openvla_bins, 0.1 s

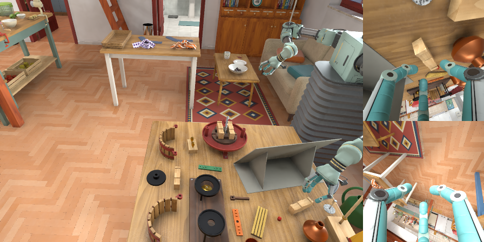R 618 -381 1711, -46 37 81, -59 55 -59, 40, tips 0 -34 146, 20 11 147, -23 14 146. L 571 316 1012, -52 78 33, 39 57 -72, 42, tips 0 45 146, 18 -11 147, -18 -10 147. Base. Camera 940, 3 -79 -61

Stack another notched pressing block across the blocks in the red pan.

128 128 128 128 128 128 72 128 128 128 128 128 128 128 128 128 128 128 128 128 128 128 76 128 128 128 128 128 128 128 128 128 128 128 128
